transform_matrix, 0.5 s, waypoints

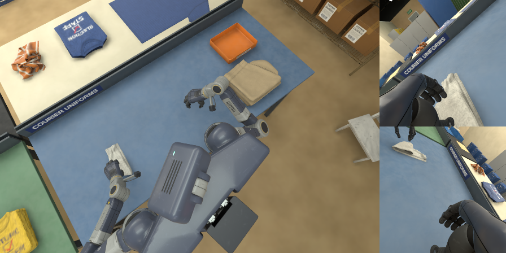R 333 -345 973, 0 0 -100, 79 61 0, 44, tips 15 17 124, 21 76 125, 4 76 125, -13 77 122, -28 79 109. L 422 173 883, 21 -3 -98, -95 24 -21, 39, tips 15 -20 124, 21 -74 126, 4 -74 126, -13 -74 122, -28 -76 109. Base. Camera 17 27 2016, 23 -24 -94, -74 -67 -1
right matrix: -0.608 0.794 -0.003 0.333 0.794 0.608 0.003 -0.345 0.004 -0.001 -1.000 0.973; gripper: 0.044; thumb: 0.015 0.017 0.124; index: 0.021 0.076 0.125; middle: 0.004 0.076 0.125; ring: -0.013 0.077 0.122; little: -0.028 0.079 0.109
left matrix: -0.243 -0.948 0.207 0.422 -0.970 0.242 -0.031 0.173 -0.021 -0.208 -0.978 0.883; gripper: 0.039; thumb: 0.015 -0.020 0.124; index: 0.021 -0.074 0.126; middle: 0.004 -0.074 0.126; ring: -0.013 -0.074 0.122; little: -0.028 -0.076 0.109
base: 0.000 0.000 0.000

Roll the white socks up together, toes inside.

right matrix: -0.607 0.794 -0.003 0.332 0.794 0.607 0.003 -0.346 0.004 0.000 -1.000 0.973; ring: -0.012 0.077 0.122; little: -0.028 0.078 0.109
left matrix: -0.289 -0.938 0.190 0.412 -0.957 0.286 -0.043 0.179 -0.014 -0.195 -0.981 0.873; gripper: 0.059; thumb: 0.015 -0.010 0.124; index: 0.021 -0.084 0.126; middle: 0.004 -0.084 0.126; ring: -0.013 -0.084 0.122; little: -0.028 -0.086 0.110
base: 0.000 0.000 -0.001
